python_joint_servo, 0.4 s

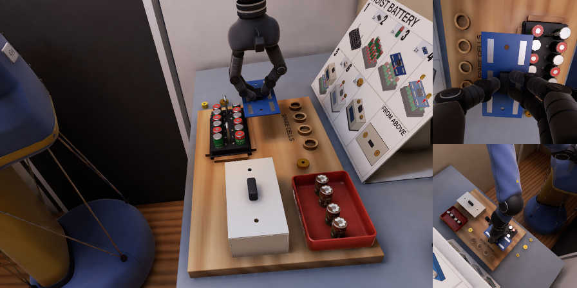R joints -25 133 14 114 -57 26 -13, 650 -504 137, 1 0 -100, -87 49 -1, 13, tips 0 -19 176, 15 17 178, -15 16 178. Torso joints 539. Base. Camera 287 -1037 515, 30 71 -64, 86 -50 -15
arm.servo_j([-0.443, 2.315, 0.245, 1.997, -0.990, 0.456, -0.225])
arm.gripper.move(0.013)
arm.move_thumb(0.000, -0.019, 0.176)
arm.move_index(0.015, 0.017, 0.178)
arm.move_middle(-0.015, 0.016, 0.178)
torso.move(0.539)
base.move(0.000, 0.000, 0.000)

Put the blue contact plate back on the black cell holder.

arm.servo_j([-0.295, 2.259, 0.197, 2.169, -1.047, 0.429, -0.160])
arm.gripper.move(0.001)
arm.move_thumb(0.000, -0.012, 0.173)
arm.move_index(0.015, 0.011, 0.175)
arm.move_middle(-0.015, 0.010, 0.175)
torso.move(0.538)
base.move(0.000, 0.000, 0.001)
